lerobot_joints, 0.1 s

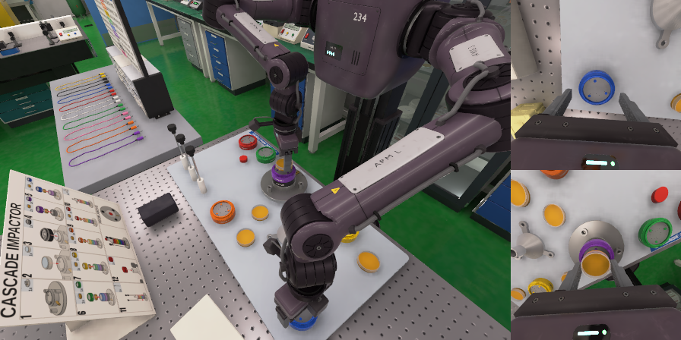R joints 101 7 -110 108 -69 4 35, 363 26 128, 1 0 -100, -43 -90 0, 54. L joints 94 38 -123 62 -63 17 29, 583 354 65, 0 0 -100, -100 -4 0, 89. Torso joints 762. Base. Camera 728 465 652, -36 -62 -70, -82 56 -7
{"right_j1.pos": 101.0, "right_j2.pos": 7.4, "right_j3.pos": -110.0, "right_j4.pos": 107.8, "right_j5.pos": -69.0, "right_j6.pos": 4.3, "right_j7.pos": 35.1, "right_grip.pos": 49, "left_j1.pos": 93.6, "left_j2.pos": 38.2, "left_j3.pos": -123.5, "left_j4.pos": 61.9, "left_j5.pos": -63.0, "left_j6.pos": 16.5, "left_j7.pos": 29.0, "left_grip.pos": 81, "t1.pos": 762.0, "forward.pos": 0.0, "left.pos": 0.0, "turn_left.pos": 0.0}

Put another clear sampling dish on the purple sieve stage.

{"right_j1.pos": 100.7, "right_j2.pos": 7.2, "right_j3.pos": -110.2, "right_j4.pos": 107.6, "right_j5.pos": -68.9, "right_j6.pos": 4.0, "right_j7.pos": 35.0, "right_grip.pos": 40, "left_j1.pos": 93.6, "left_j2.pos": 38.3, "left_j3.pos": -123.5, "left_j4.pos": 62.0, "left_j5.pos": -62.9, "left_j6.pos": 16.4, "left_j7.pos": 29.1, "left_grip.pos": 81, "t1.pos": 762.0, "forward.pos": 0.0, "left.pos": -0.1, "turn_left.pos": 0.0}
